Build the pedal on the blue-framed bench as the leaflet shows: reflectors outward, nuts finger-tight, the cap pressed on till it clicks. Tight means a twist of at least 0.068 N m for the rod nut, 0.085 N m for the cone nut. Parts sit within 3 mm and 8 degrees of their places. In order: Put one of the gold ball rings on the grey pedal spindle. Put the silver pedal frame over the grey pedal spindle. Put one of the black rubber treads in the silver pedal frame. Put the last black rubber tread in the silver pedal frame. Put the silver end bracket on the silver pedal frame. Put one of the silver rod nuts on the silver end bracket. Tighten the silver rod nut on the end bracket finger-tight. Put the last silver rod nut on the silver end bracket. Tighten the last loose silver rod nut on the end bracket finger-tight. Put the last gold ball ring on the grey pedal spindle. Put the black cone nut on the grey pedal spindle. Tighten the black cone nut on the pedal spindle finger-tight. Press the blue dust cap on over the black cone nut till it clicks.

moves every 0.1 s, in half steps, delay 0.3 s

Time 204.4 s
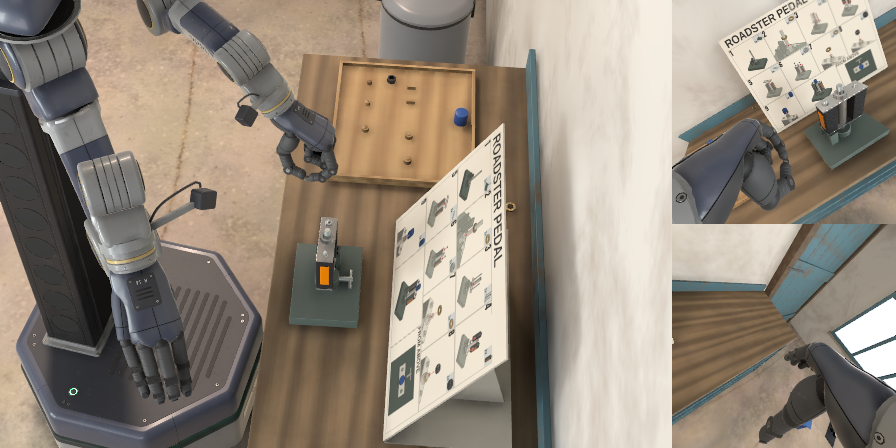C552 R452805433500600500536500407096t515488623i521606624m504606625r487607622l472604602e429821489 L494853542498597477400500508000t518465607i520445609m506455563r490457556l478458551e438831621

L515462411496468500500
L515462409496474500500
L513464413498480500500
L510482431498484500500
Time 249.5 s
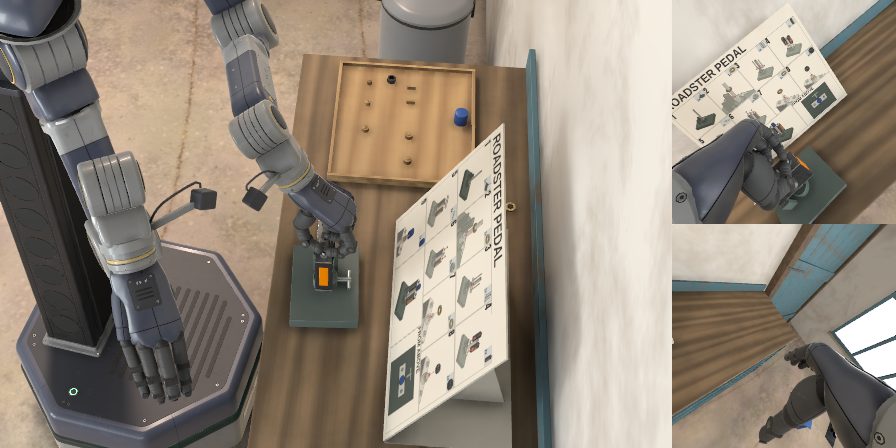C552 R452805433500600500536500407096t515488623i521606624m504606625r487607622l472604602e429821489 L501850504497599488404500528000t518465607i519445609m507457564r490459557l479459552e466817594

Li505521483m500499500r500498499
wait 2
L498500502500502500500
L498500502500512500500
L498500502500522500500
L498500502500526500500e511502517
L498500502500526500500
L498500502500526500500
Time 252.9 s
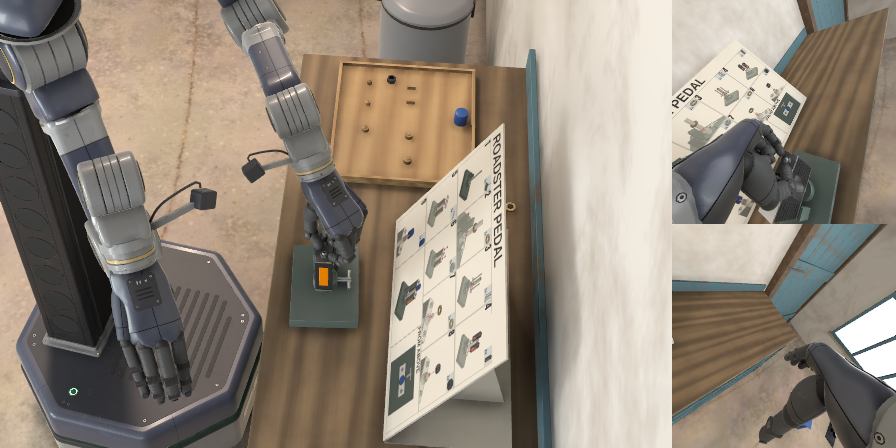C552 R452805433500600500536500407096t515488623i521606624m504606625r487607622l472604602e429821489 L501850504491599491429500570006t517468606i518438608m507456573r490459564l479461559e470818602

L498498504500470500500
L498498502500490500500
hold
hold
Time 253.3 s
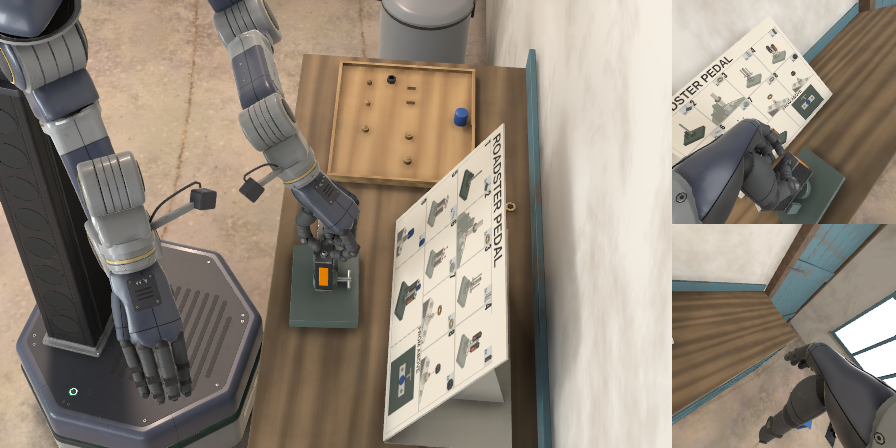C552 R452805433500600500536500407096t515488623i521606624m504606625r487607622l472604602e429821489 L501850504495599489407500537005t517468606i518438608m507457574r490459565l479461560e467818596

hold
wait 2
L498500500
hold
hold
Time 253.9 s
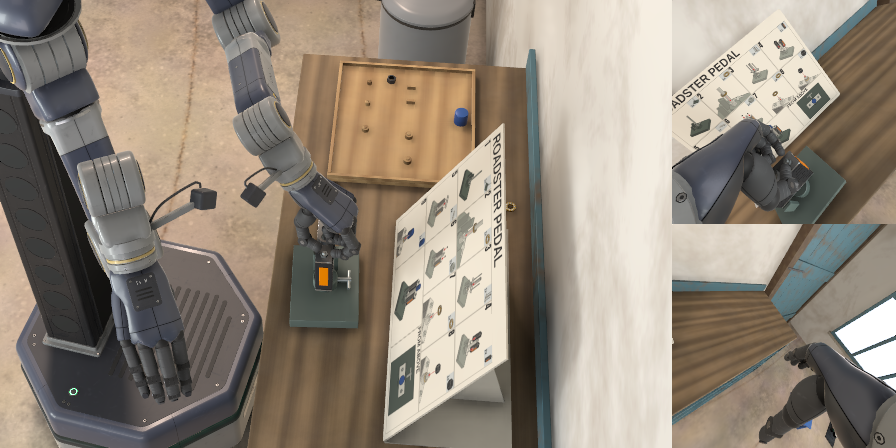C552 R452805433500600500536500407096t515488623i521606624m504606625r487607622l472604602e429821489 L501850504496599489406500535005t517468606i518438608m507457574r490459566l479461560e467818595

L498498504500496500500
L496498502500470500500
L494500500500444500500
L494498500500434498500e495472444
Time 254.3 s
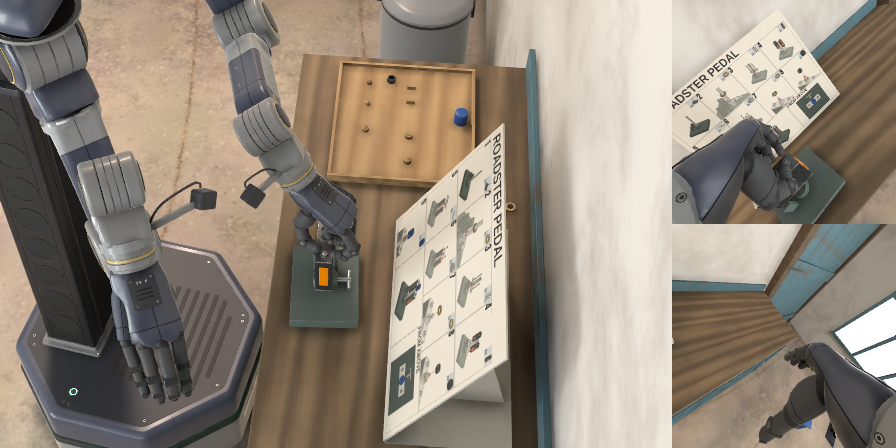C552 R452805433500600500536500407096t515488623i521606624m504606625r487607622l472604602e429821489 L501850503496599489406500535005t517468606i518438608m507457574r490459566l479461560e467818595

L496498502500430498500
L496500502500430500500r500501501
L494500502500436500500
L494500502500462500500
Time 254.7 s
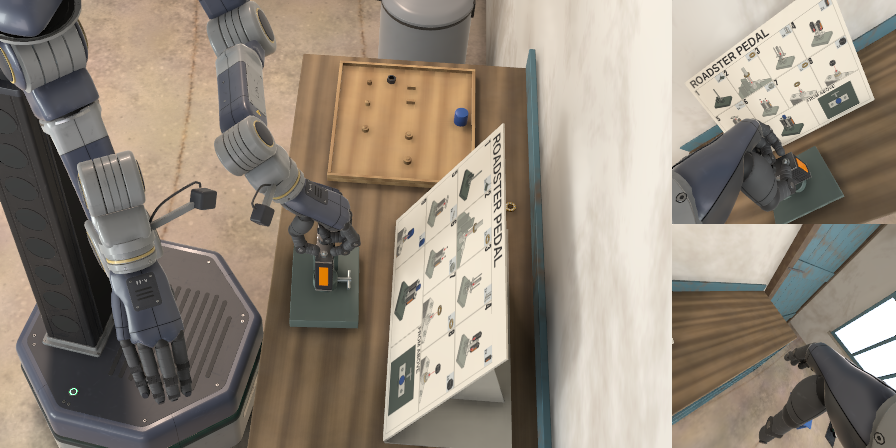C552 R452805433500600500536500407096t515488623i521606624m504606625r487607622l472604602e429821489 L501850503501599488400500494005t517468606i518438608m507457574r490459565l479461560e466814587

L496502504500488500500
Lm499500500
hold
L498502504500500500500t500496501i500505500
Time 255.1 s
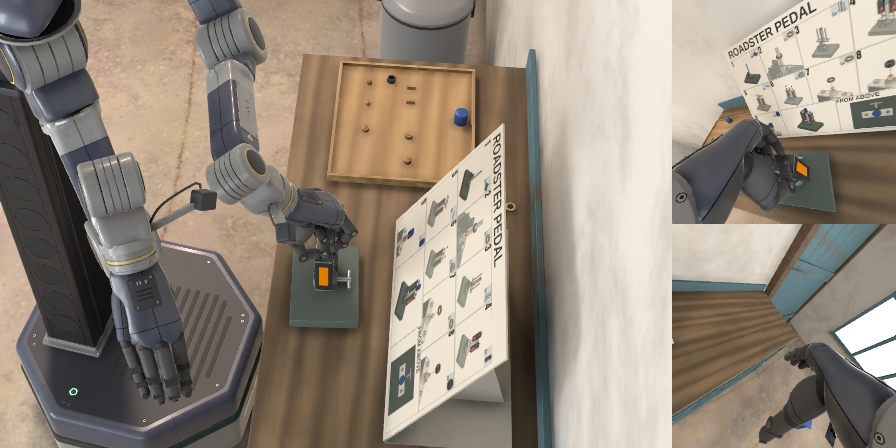C552 R452806432500600500536500407096t515488623i521606624m504606625r487607622l472604602e429821489 L501849503505599489410500457005t517468606i518438608m507456574r490460566l479461560e463807575

L498502504
Lt500496500i501505500
Li501506500
Li501506499
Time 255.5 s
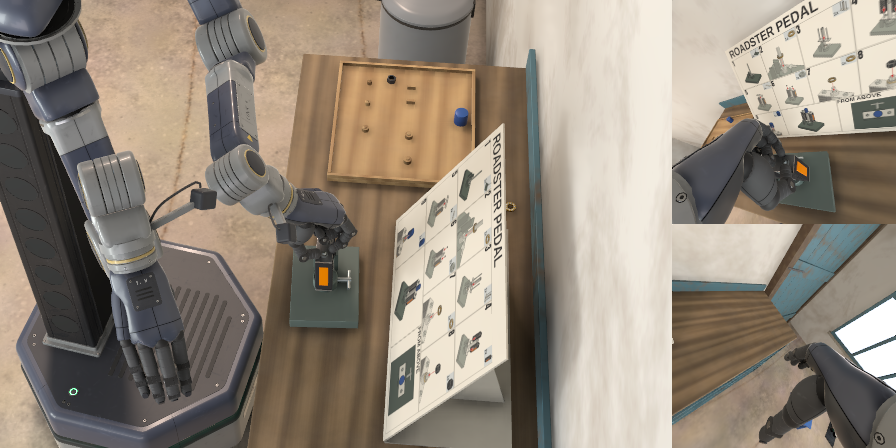C552 R452805433500600500536500407096t515488623i521606624m504606625r487607622l472604602e429821489 L501849503506599489410501457001t517465607i518441608m506457574r490460566l479461560e463807575

Lt501499498i501504497
Lt501490493i502511492m501500498r500499498l500500498
Lt503482487i504518486m501500497r500500497l501500497
Lt503479486i504520485m500500497r500500497
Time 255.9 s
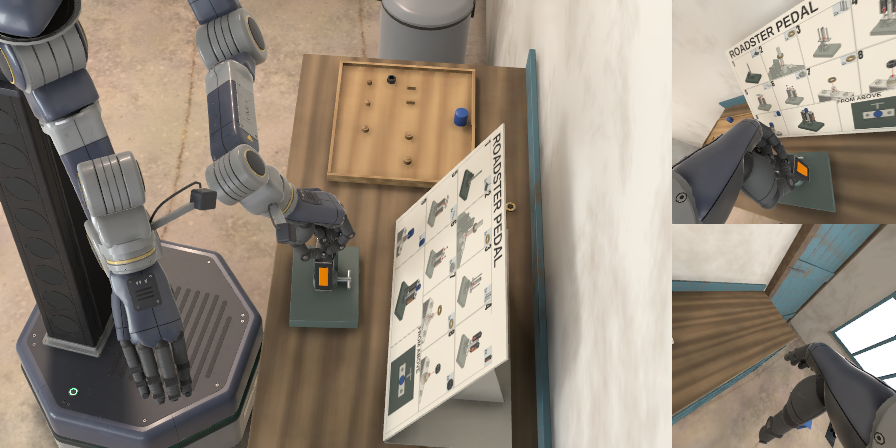C552 R452805433500600500536500407096t515488623i521606624m504606625r487607622l472604602e429821489 L501849503506599489410501457000t517464607i519444609m506457574r490460566l479461560e463807575

Lt503477485i505521484m500500497r500500497l501499497
Lm500500497r500500497
Lm500500497r500500497l500500498
Lm500500497r500500497l500500498
